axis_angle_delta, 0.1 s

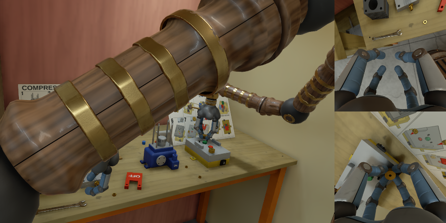R 711 -442 85, 0 1 -100, -29 -96 -1, 23, tips 0 -22 178, 22 -2 177, 2 21 177, -21 1 177. L 531 347 164, 40 10 -91, 27 -96 2, 43, tips 0 31 178, 31 0 179, 0 -31 179, -31 0 179. Camera -85 634 601, 69 -66 -29, -66 -74 11

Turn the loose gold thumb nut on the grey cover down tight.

right position: 0.0 0.0 0.0; rotation: -0.03 0.01 -1.00 17.0; gripper: 0.8; thumb: 0.0 1.1 -0.6; index: -1.6 0.5 -0.9; middle: -0.5 -1.6 -0.9; ring: 1.4 -0.6 -0.8
left position: 0.0 0.0 0.0; thumb: 0.0 0.0 0.0; index: 0.0 0.0 0.0; middle: 0.0 0.0 0.0; ring: 0.0 0.0 0.0
